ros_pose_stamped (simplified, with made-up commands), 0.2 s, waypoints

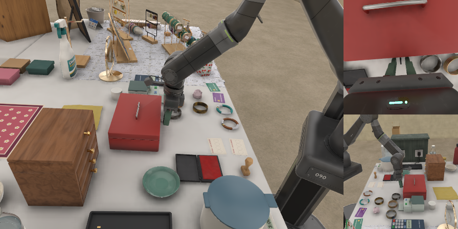R 152 -587 808, 5 -9 -99, -87 -49 0, 24. Camera 779 -267 1347, -73 -35 -59, -48 87 8
pose: {position: {x: 0.1520, y: -0.5870, z: 0.8084}, orientation: {x: 0.863, y: -0.502, z: 0.044, w: 0.025}}
gripper: {position: 0.0240}

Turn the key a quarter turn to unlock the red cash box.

pose: {position: {x: 0.1522, y: -0.5877, z: 0.7976}, orientation: {x: 0.863, y: -0.502, z: 0.047, w: 0.028}}
